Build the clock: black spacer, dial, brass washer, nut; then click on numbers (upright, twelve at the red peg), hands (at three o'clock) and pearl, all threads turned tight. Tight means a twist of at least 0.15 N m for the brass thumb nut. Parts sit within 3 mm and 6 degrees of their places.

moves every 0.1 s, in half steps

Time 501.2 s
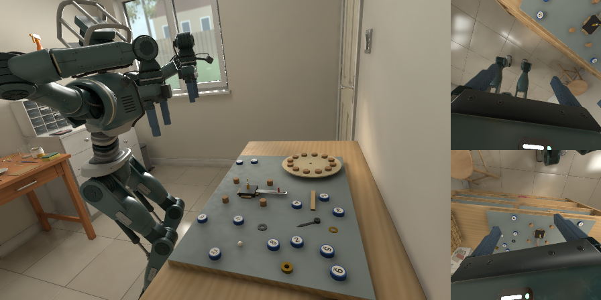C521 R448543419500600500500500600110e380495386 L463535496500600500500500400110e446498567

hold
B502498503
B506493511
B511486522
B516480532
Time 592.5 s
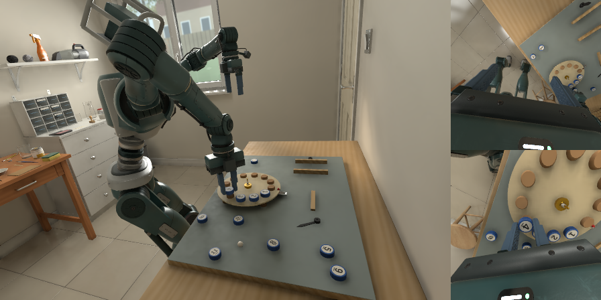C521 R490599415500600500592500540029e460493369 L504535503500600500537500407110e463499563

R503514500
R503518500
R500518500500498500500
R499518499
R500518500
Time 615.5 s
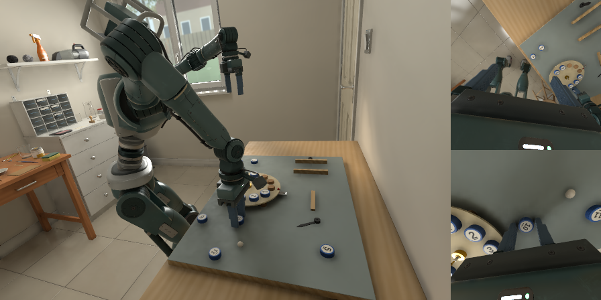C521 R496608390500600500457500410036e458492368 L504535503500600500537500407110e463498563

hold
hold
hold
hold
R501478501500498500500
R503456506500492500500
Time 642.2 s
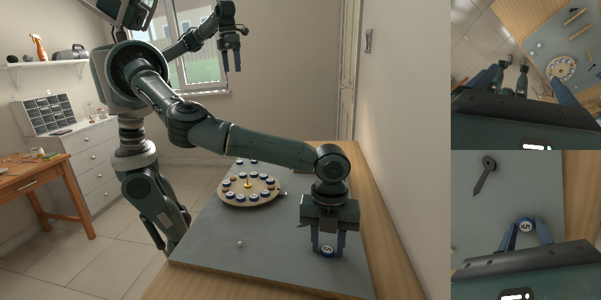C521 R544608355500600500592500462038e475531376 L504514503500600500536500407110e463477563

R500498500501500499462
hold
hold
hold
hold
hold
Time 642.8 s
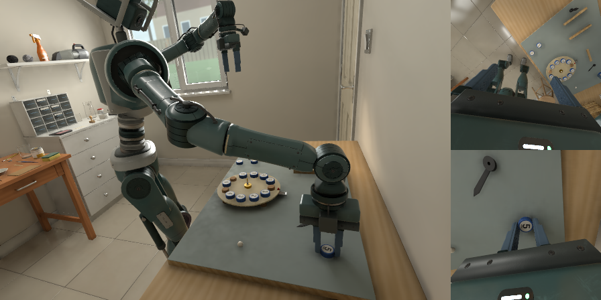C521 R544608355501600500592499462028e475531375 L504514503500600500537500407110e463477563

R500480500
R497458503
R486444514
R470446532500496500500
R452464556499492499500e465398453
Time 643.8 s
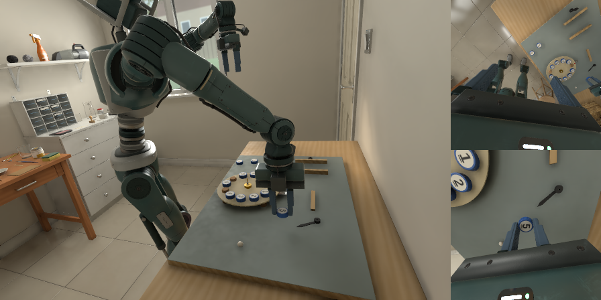C521 R523596381501600499596498471028e469491366 L504514503500600500537500407110e463477563

R427500586501490501500
R427500586501490501500
R429500587501490501500
R429502587501490501500
R429502587500492500500
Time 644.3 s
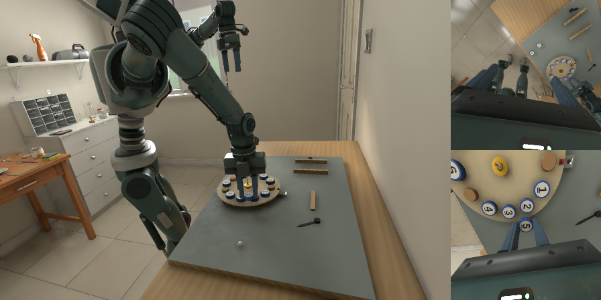C521 R503597404500600499598499481028e470484368 L504514503500600500537500407110e463477563

R427502586500492500500
R434506579503492500500
R444510569503492500500
R461510546500494500500
R480506525
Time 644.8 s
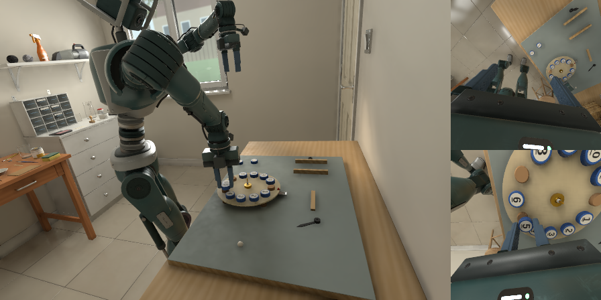C521 R487598423501600500599499488028e468499365 L504514503500600500537500407110e463477563

R493504510
hold
hold
hold
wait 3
R501504501501498501500
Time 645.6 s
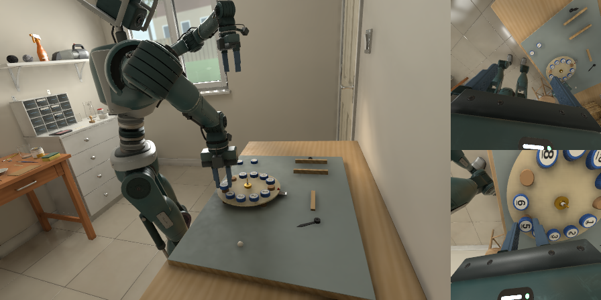C521 R486599424501600500599499488028e467502364 L504514503500600500537500407110e463477563

R503510503501496501500
R501516501
R500518500
R497518500
R499516501
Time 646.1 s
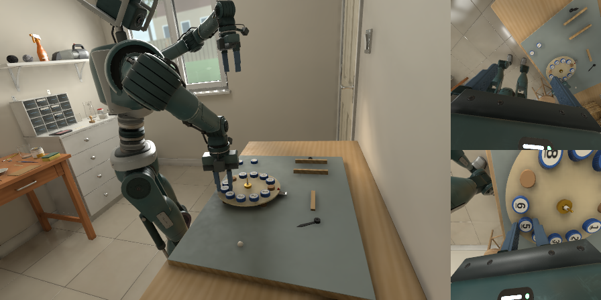C521 R486602424500600500599500489028e465508364 L504514503500600500537500407110e463477563

R500518500
R500524500
R499524499
hold
hold
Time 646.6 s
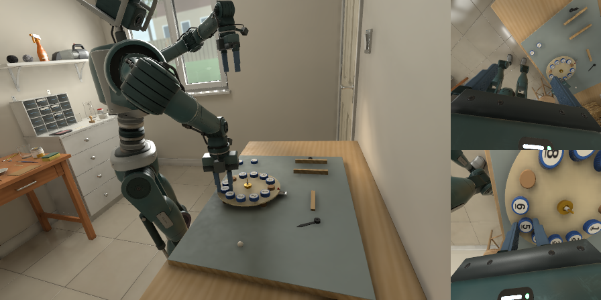C521 R486603424501600500599499489029e465509364 L504514503500600500536500407110e463477564

R499520499500500503500
hold
hold
R499510499
R499502499501500501510
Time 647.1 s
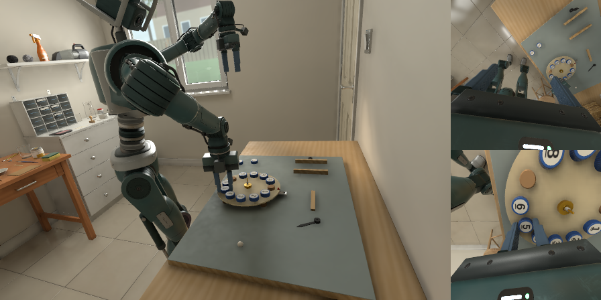C521 R486603424500600499599500490028e465510364 L504514503500600500537500407110e463477564

R497500500
hold
hold
hold
hold
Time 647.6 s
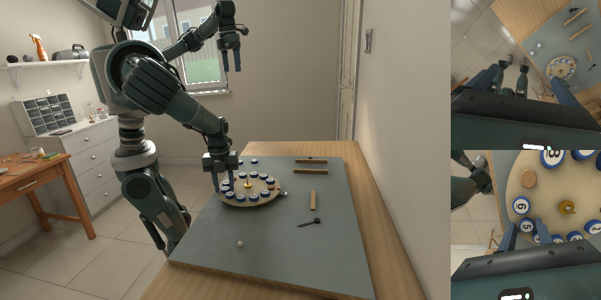C521 R486603424500600500599500490038e465509364 L504514503500600500537500407110e463477563

R501496499
R501480499
R504464504
R511472523500506500500
R521490544500510500500
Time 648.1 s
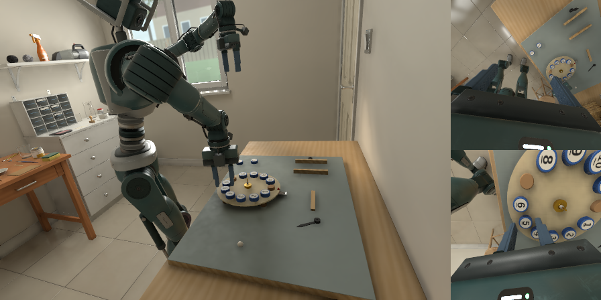C521 R487597426500600500599500488038e466506364 L504514503500600500537500407110e463477563

R531502565500516500500e480652520
R539502582500520500500
R545500596500520500500
R546500604500522500500e542622596
R549500609499524499500e554596609
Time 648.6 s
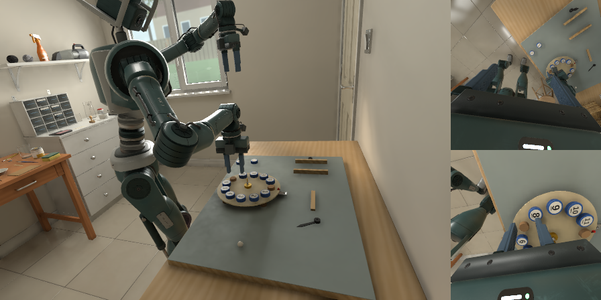C521 R498598448499600500595501470038e468545379 L504514503500600500536500407110e463477563

R550500608499524499500e556572614
R552502609501526499500e561542608
R550508608501526499500e567514599
R549514601500524497500e556508597
R543520592500520497500
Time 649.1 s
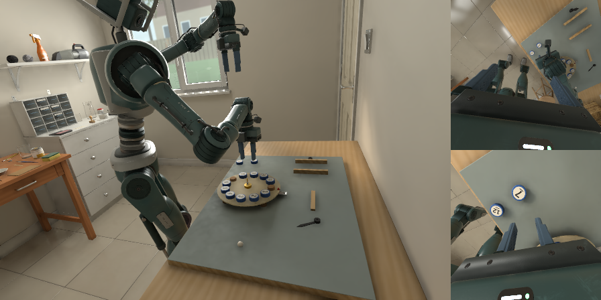C521 R511599476500600499586500449038e484555408 L504514503500600500537500407110e463477563

R532520570501516499500
R518514541501510499500
R508506517
hold
R500502500501500501500
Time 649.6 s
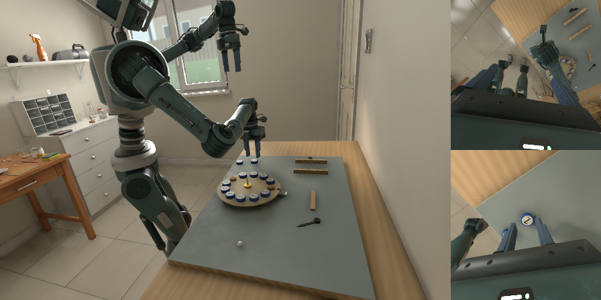C521 R516602487500600500581500442038e487557419 L504514503500600500536500407110e463477563

hold
hold
hold
R503512497499502499500
R504526496
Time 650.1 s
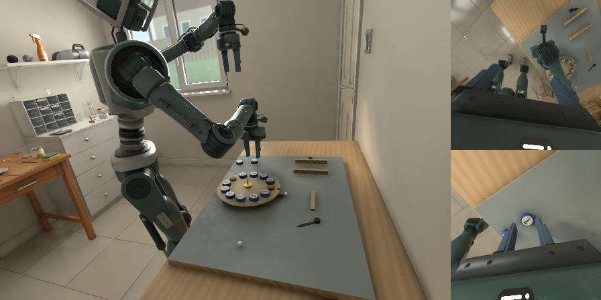C521 R516603487500600500581500441038e487557419 L504514503500600500537500407110e463477563

R503528497
R501522499
R500514500
R499508501
hold
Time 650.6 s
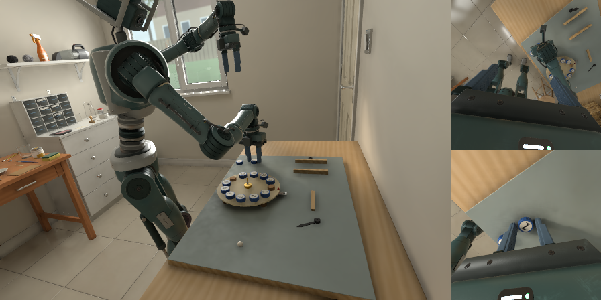C521 R517608486500600499581500441038e486558419 L504514503500600500537500407110e463477563

hold
R500500500500500500462
hold
hold
hold
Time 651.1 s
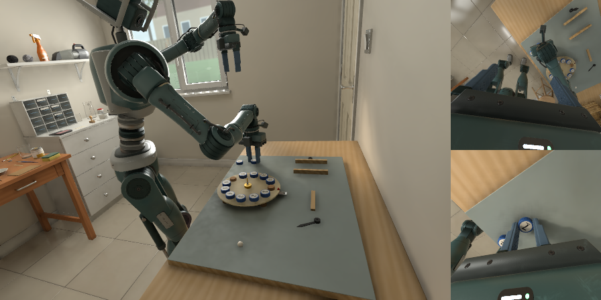C521 R517608486500600499581500441029e486558419 L504514503500600500537500407110e463477563

hold
hold
R500478497500498500500
R497456494500492500500
R489444480500468500500
R480448463500438500500
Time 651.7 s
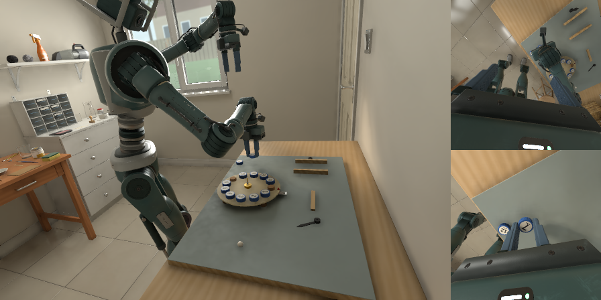C521 R515599484501600500590499456029e487556416 L504514503500600500537500407110e463477563

R475468449500414503500
R472488440500402503500e496468431
R469500440499400501500
R468502439499398501500
R468500439499396501500
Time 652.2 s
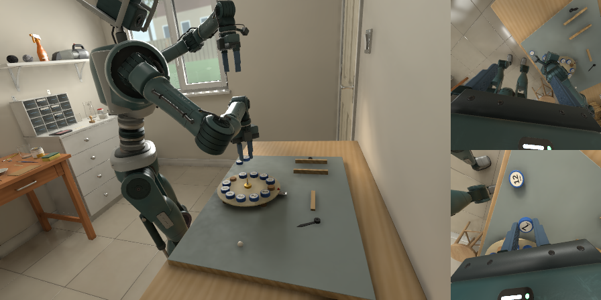C521 R507597468501600500590499544029e487546398 L504514503500600500537500407110e463477563

R468500439500396503500
R468500439500398503500
R469500438499398501500
R469502438499396501500
R469502440499398501500
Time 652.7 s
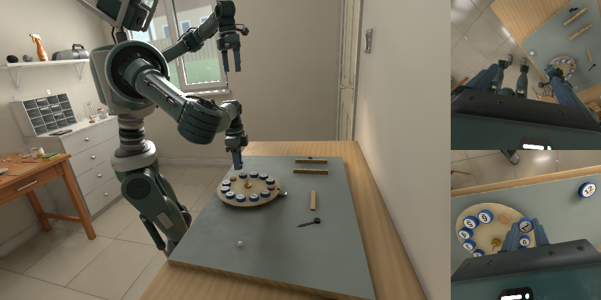C521 R498597451501600500515500599029e481532381 L504514503500600500537500407110e463477563

R472504446499406501500
R476506453500418500500
R483508466500442500500
R490508482499470501500
R496506493499488501500
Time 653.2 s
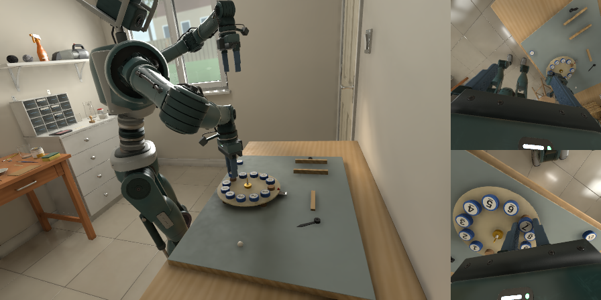C521 R493598442500600499462501592029e476523372 L504514503500600500537500407110e463477563

hold
hold
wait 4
R500504500501498501500
R500510500501496501500
R500518500
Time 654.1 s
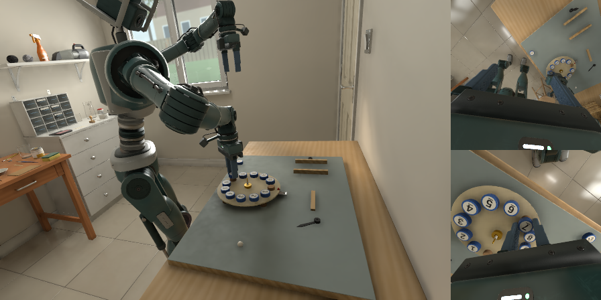C521 R494599442500600500460500592029e476523372 L504514503500600500537500407110e463477563

R500520500
R500518500
R500516500
R499516499
R499522499
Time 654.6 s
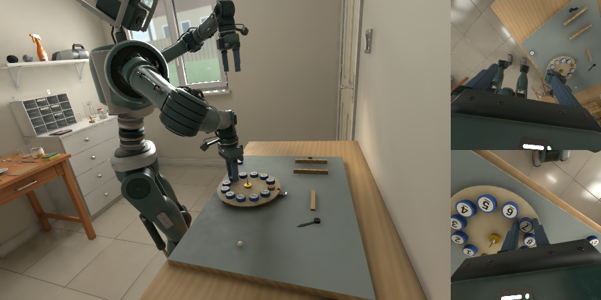C521 R494602442501600500460500592029e476524373 L504513503500600500536500407110e463477563

R499524499
hold
hold
R500510500
R500500500500500500510
R500498500
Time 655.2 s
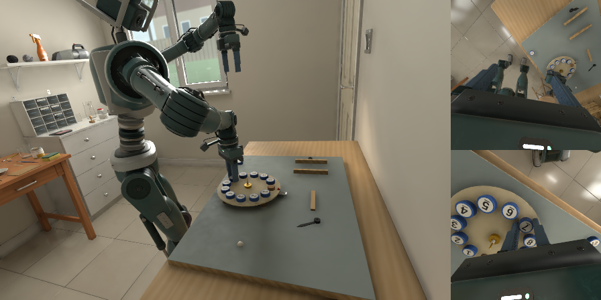C521 R494603442500600500460500592033e476525373 L504514503500600500537500407110e463477563

hold
hold
R500496500
R500480500
R501464504501502501500
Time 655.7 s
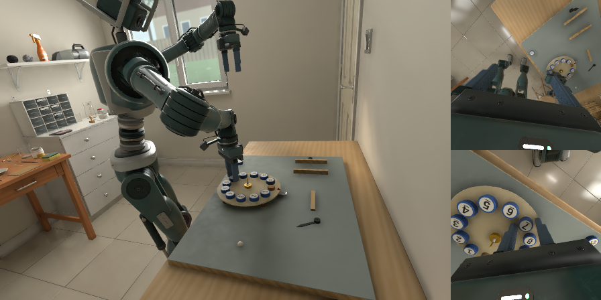C521 R494601442501600500460500592039e476524373 L504514503500600500537500407110e463477563

R504472524501520501500
R508490551500542500500
R512500586499570499500
R518502612499592499500
R519502625500604500500
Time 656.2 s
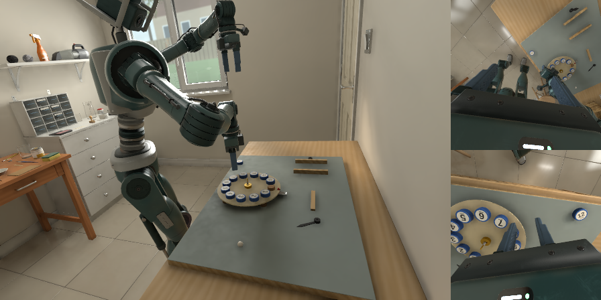C521 R496597459500600500507500600039e484537386 L504514503500600500536500407110e463477563

R517504626500604500500
R515512617501598499500
R513520602501584499500
R509518569501558499500
R505510537501532499500
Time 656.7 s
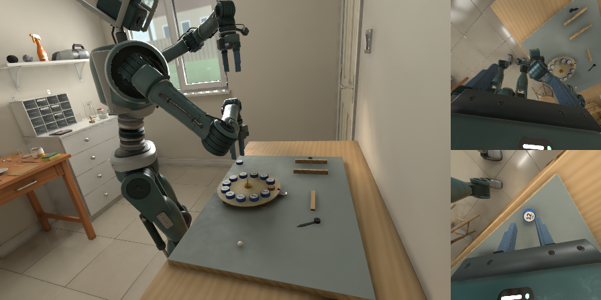C521 R500601487500600500577500564039e489554413 L504514503500600500537500407110e463477563

R501504513501514499500
hold
hold
hold
hold
R501516499499500501500
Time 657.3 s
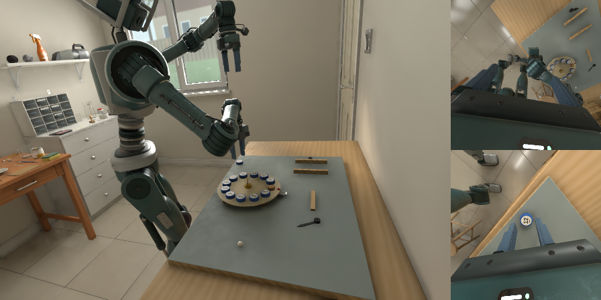C521 R500601489500600501580500559039e489554415 L504514503500600500537500407110e463477563

R503528497497502500500
R501530499
R500522500
R500514500
R500508500
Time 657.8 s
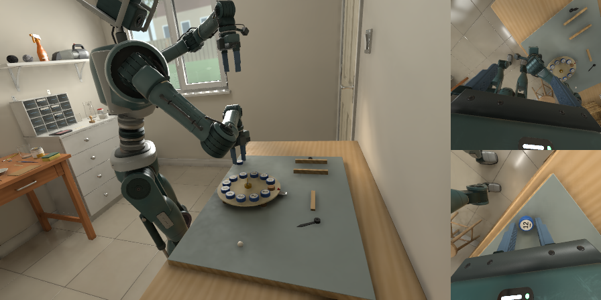C521 R501607488500600499581500559039e487556415 L504514503500600500537500407110e463477563

hold
hold
R500500500500500500461
hold
hold
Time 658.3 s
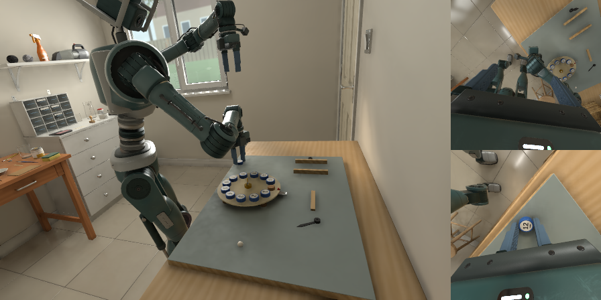C521 R501608488500600499581500559029e487556415 L504514503500600500537500407110e463477563

hold
hold
hold
R501478499500502500500
R503456494500508500500e503494497
R507444479500534500500
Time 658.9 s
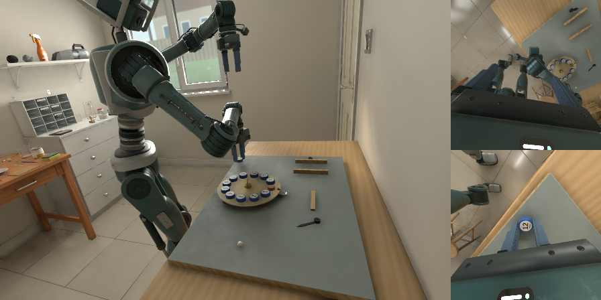C521 R501603488500600499582500557028e488555415 L504514503500600500536500407110e463477563

R512448460500564500500e504480465
R519468445500588500500e498480452
R523488438500602500500
R522500437500606500500
R522502437500606497500
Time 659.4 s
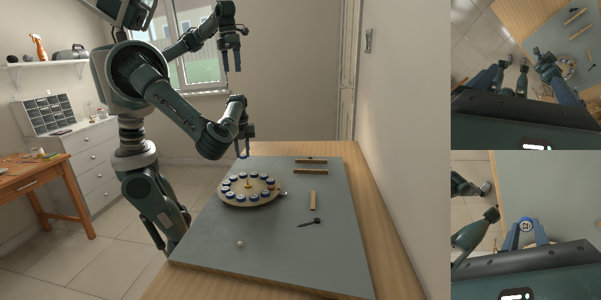C521 R506596474499600500598500480028e484552403 L504514503500600500537500407110e463477563

R523502435500606497500
R523500435500606500500e464504460
R523500435500608500500e463506466
R522500437499606499500
R523500435499606499500e478484460
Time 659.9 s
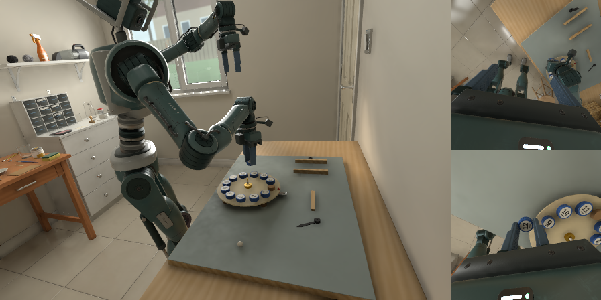C521 R512596456500600500537500407028e475553392 L504514503500600500537500407110e463477563

R523500435500606500500e480478460
R523500435500606500500
R522500437499606499500
R520500435499606499500
R520500435499606499500
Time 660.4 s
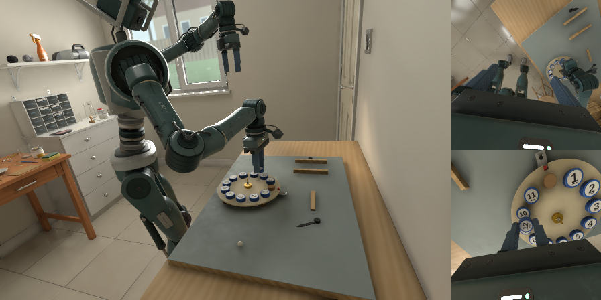C521 R518596439500600500442500418028e468550383 L504514503500600500537500407110e463477563

R522500437500606500500e470512493
R522502437499606501500e480498486
R520506441499598501500e485492484
R519508448499584499500
R512510466499558499500
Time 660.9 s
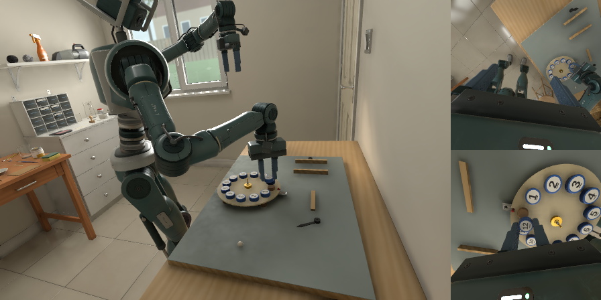C521 R523597422500600500400500496028e462550380 L504514503500600500537500407110e463477563

R506508483499530499500
R503504494500512500500
hold
hold
R500500500
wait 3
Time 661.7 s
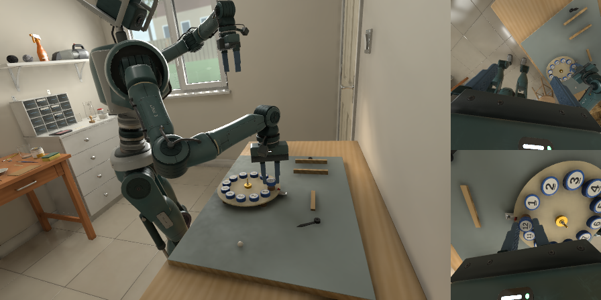C521 R524598420500600500401500510028e461551381 L504514503500600500537500407110e463477563

R500504497
R499510496500502500500
R499516496
R499520499
R500518500
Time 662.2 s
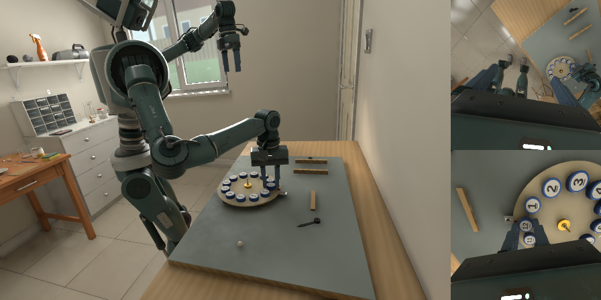C521 R524601419500600500401500511028e460551381 L504514503500600500537500407110e463477563

R500516500
R501516501
R500522500
hold
R500522500
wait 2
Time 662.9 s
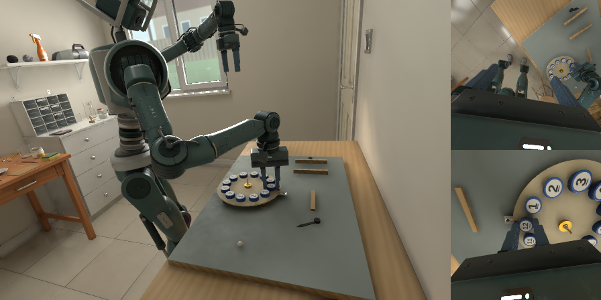C521 R524602419501600500401501511028e460552381 L503514503500600500536500407110e463477563

R500512500
R500502500500500500510
R500500500
hold
R499498501
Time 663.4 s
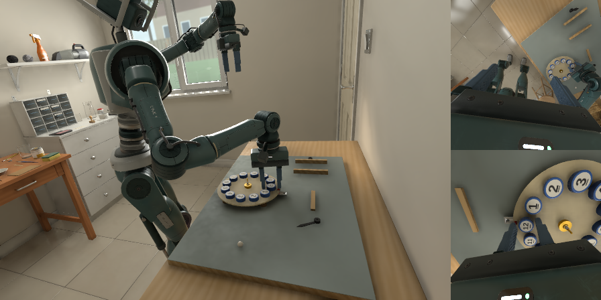C521 R524602419500600500401500511038e460552381 L504514503500600500537500407110e463477563

hold
R500492500
R500484500
R501484501
R501492501
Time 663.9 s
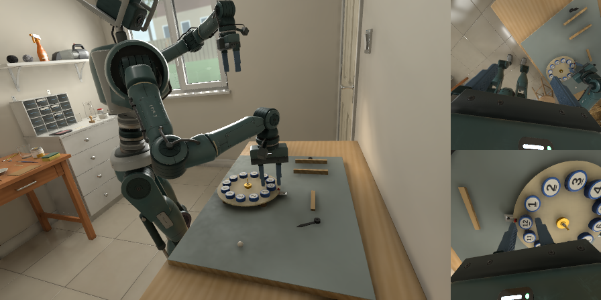C521 R524599420501600500401501511038e460551380 L504514503500600500537500407110e463477563

R501496499
hold
R500500500
R500502500500500500462
hold
R500500500
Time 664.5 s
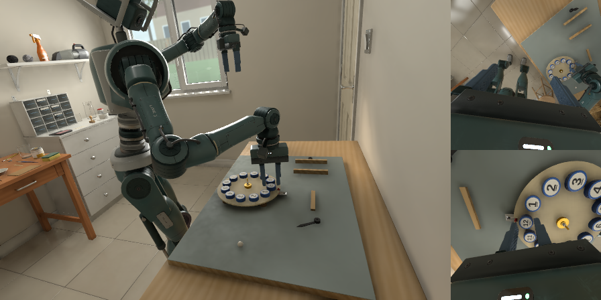C521 R524599419501600500401501511029e461551380 L504514503500600500537500407110e463477563

hold
hold
hold
hold
hold
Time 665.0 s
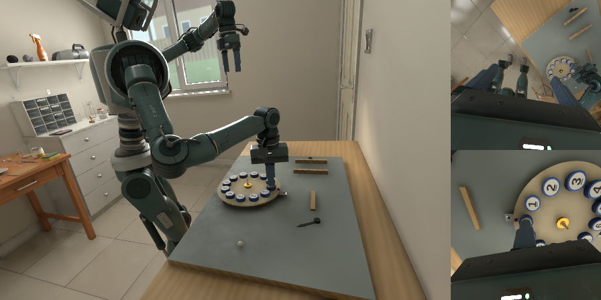C521 R524599420501600500401501511000e461551380 L504514503500600500537500407110e463477563

R500502500
R500512500
R500522500
R500524500
R500528500
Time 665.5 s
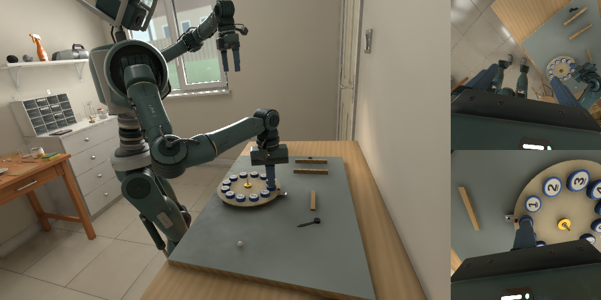C521 R524600420501600499401501511000e460551381 L503513503500600500536500407110e463477563

hold
hold
hold
R500500500
R501474501501498501500
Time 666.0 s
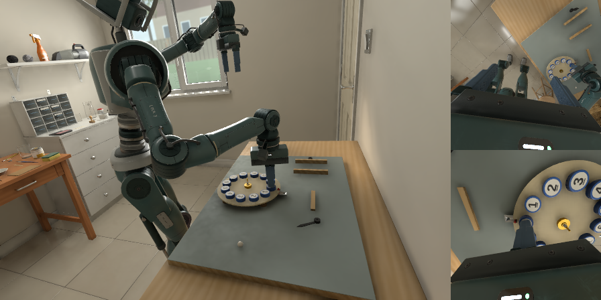C521 R524600420500600500401500511000e461551381 L504514503500600500537500407110e463477564

R514452517500482500500
R529444536500464500525
R549466561500440500500
R565488577500422500500
R572490587500414500500
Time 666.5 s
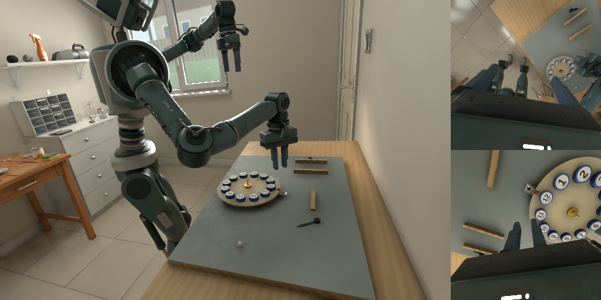C521 R536591434500600500407500462025e475549388 L504514503500600500537500407110e463477563

R572480587500414500500
R572468587500412500500
R572462587500412500500
R572458587500412500500
R572458587501412499500
